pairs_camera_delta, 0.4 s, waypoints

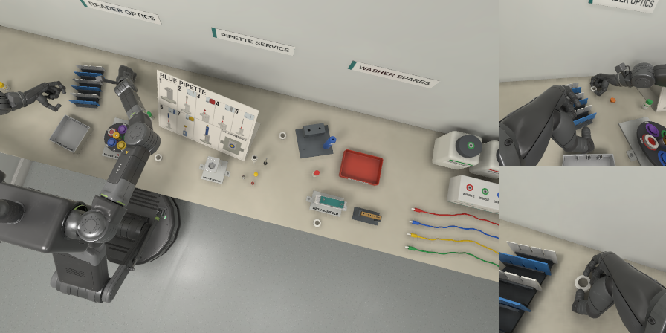R -607 -407 1450, -53 7 85, 15 -97 17, 16, tips 17 24 107, 18 67 108, 7 44 69, -9 40 61, -21 39 56. L -767 -275 1284, 65 28 71, -19 96 -20, 28, tips 16 -17 107, 16 -77 108, 6 -43 74, -10 -40 66, -21 -39 60. Base. Camera 1357, 0 -18 -98

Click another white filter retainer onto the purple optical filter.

R: position x=+5 y=+12 z=-72 rotation rx=-0.1 ry=-2.6 rz=-12.3 grip=-4 thumb thumb_x=+0 thumb_y=+2 thumb_z=-1 index index_x=+0 index_y=-4 index_z=-1 middle middle_x=+0 middle_y=+0 middle_z=-3 ring ring_x=-1 ring_y=+2 ring_z=-3 little little_x=+0 little_y=+1 little_z=-2 | L: position x=+0 y=+0 z=-1 rotation rx=+0.1 ry=+0.0 rz=+0.0 grip=-1 thumb thumb_x=+0 thumb_y=+0 thumb_z=+0 index index_x=+0 index_y=+0 index_z=+0 middle middle_x=+0 middle_y=+0 middle_z=+0 ring ring_x=+0 ring_y=+0 ring_z=+0 little little_x=+0 little_y=+0 little_z=+0 | base forward=+0 left=+0 turn_left=+0.0
